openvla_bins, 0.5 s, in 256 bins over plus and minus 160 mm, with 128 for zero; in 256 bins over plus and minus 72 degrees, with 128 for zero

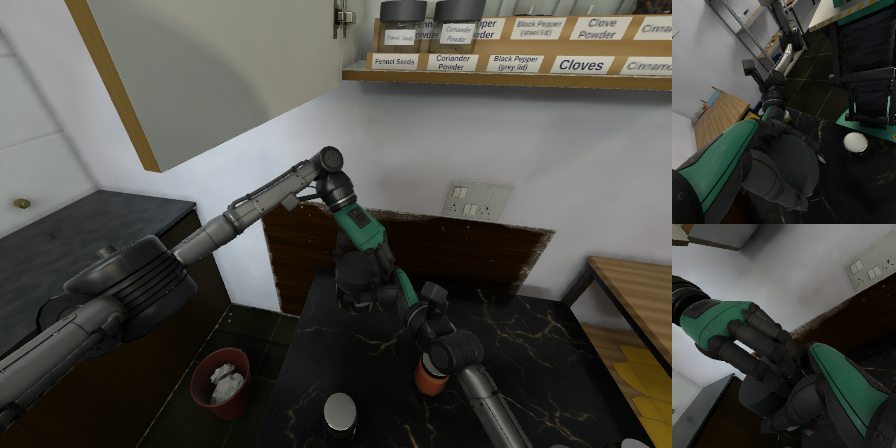R 51 119 552, -87 -2 49, 42 -54 73, 85, tips 15 -6 125, 21 94 126, 4 95 126, -13 95 122, -28 90 109. L 45 95 528, 0 81 59, -74 -40 54, 86, tips 15 7 124, 21 -94 125, 4 -94 126, -13 -89 122, -28 -89 109. Base. Head 0 36. Camera 1469, 0 -81 -59

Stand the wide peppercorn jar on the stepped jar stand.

128 128 128 128 128 128 185 128 128 128 128 128 128 128 128 128 128 128 128 128 128 128 128 125 126 128 128 128 255 128 144 124 129 114 128 128 118 128 128 121 128 128 123 126 128 128 128 128 128
